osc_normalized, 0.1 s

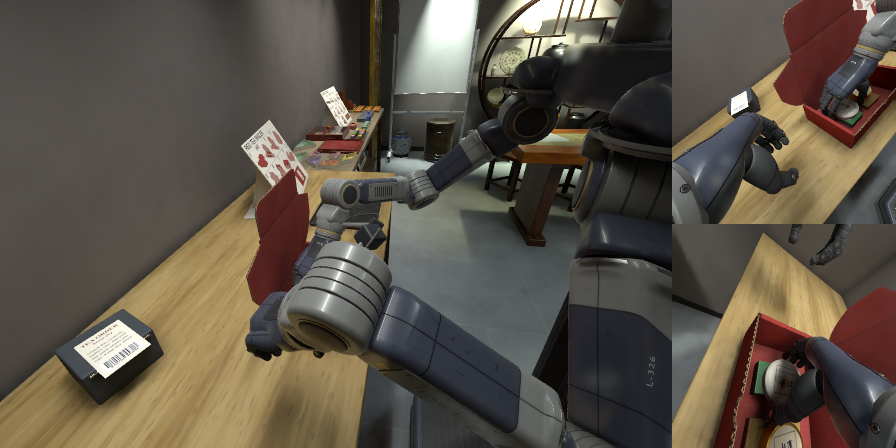R 495 97 837, 0 0 -100, 32 95 -1, 80, tips 15 -1 124, 21 94 125, 3 95 125, -13 95 122, -27 94 107. L 462 306 952, -8 -24 -97, -94 33 0, 38, tips 15 -20 124, 21 -73 125, 4 -74 126, -13 -74 122, -27 -76 109. Base. Camera 334 584 1317, 21 -84 -49, -97 -22 -4

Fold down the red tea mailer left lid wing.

[-0.001, -0.001, 0.013, 0.000, 0.000, 0.000, -0.68, 0.000, 0.000, 0.000, 0.000, 0.000, 0.000, 0.000, 0.000, 0.000, 0.000, 0.000, 0.000, 0.000, 0.000, 0.000, 0.000, 0.000, 0.000, 0.000, 0.000, 0.000, 0.21, 0.000, 0.000, 0.000, 0.000, 0.000, 0.000, 0.000, 0.000, 0.000, 0.000, 0.000, 0.000, 0.000, 0.000, 0.000, 0.000, 0.000, 0.000]
